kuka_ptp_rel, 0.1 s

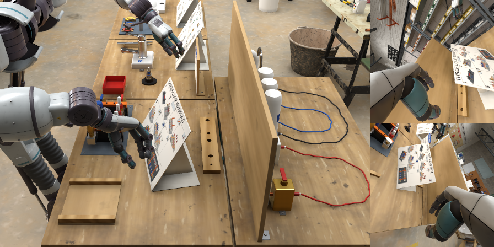R joints 107 108 -95 120 98 -47 -56, 490 -582 337, 38 -30 -88, 57 82 -3, 36, tips 21 30 153, 30 86 155, 5 87 155. L joints 105 69 -99 133 45 -35 24, 598 146 344, 47 -5 -88, -49 82 -31, 55, tips 21 -21 153, 30 -95 155, 6 -96 155. Torso joints 543. Base. Camera 608 -1647 1185, 2 83 -56, 100 -2 1

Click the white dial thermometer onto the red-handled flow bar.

R: GRIP(36.0)
L: GRIP(54.8)
